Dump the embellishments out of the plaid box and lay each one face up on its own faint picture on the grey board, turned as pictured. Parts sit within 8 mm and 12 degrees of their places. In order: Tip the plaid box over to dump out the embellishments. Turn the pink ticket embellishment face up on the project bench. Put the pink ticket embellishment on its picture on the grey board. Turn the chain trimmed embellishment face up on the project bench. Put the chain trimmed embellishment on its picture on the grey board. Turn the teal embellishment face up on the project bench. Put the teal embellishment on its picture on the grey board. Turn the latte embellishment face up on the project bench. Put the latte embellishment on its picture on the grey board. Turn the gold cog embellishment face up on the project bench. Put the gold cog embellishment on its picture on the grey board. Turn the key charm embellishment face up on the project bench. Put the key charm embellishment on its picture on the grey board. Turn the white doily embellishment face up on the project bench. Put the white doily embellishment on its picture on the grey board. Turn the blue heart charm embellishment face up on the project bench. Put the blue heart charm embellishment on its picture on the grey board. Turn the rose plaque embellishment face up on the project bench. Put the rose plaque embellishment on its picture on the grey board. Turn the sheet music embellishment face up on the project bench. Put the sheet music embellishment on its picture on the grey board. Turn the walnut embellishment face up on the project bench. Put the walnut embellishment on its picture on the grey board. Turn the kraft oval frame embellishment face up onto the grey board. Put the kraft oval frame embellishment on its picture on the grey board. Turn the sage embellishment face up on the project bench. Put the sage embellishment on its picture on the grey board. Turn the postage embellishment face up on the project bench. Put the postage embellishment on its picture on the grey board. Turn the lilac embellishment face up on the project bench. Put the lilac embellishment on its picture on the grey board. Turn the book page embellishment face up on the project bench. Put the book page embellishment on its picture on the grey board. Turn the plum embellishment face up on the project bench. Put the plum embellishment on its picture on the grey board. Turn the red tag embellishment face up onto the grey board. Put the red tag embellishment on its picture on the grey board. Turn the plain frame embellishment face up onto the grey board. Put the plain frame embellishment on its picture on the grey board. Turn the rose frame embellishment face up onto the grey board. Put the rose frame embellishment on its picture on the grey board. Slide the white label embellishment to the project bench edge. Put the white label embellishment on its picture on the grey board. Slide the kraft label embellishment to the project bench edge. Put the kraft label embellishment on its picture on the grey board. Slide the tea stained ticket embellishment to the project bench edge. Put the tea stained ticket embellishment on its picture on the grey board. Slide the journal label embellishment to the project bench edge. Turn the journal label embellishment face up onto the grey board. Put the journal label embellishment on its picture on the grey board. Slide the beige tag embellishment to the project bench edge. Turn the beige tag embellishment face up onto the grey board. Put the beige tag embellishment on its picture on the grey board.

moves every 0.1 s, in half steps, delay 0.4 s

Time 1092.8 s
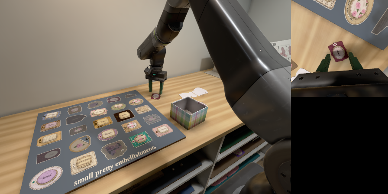C530 R512594433500600500413500549054e528481359

R499516498500460500500
R499522496500460500500
R499520496502476499497
R499512498
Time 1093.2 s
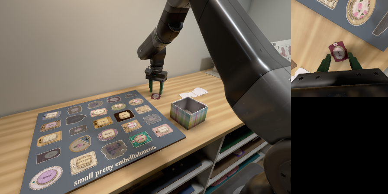C530 R513595433500600500409500541051e528481359

R501504498500500500500
hold
R499498498500500500497
hold
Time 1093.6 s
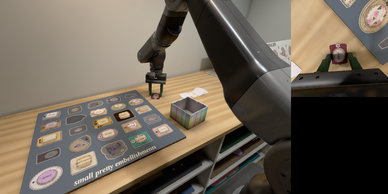C530 R512599432500600500402500520051e527483360

R500498500500500500497
R502498499
R501500498500500500497
hold
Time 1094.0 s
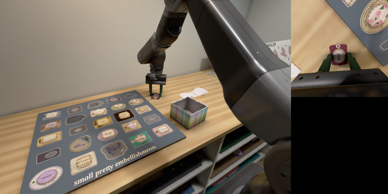C530 R512600432500600500402500519046e527483361

R499498498500500500497
hold
R501498498500500500497
hold
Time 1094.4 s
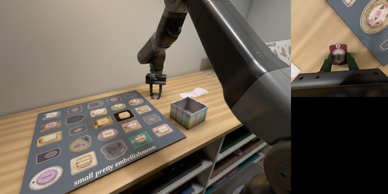C530 R512600432500600500402500519040e527484361

R499498498500500500497
hold
R499488498
R502478499
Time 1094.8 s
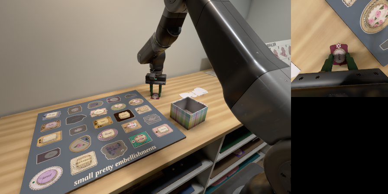C530 R512600432500600500402500519036e527483361

R502474499
R499476498
R499484498
hold
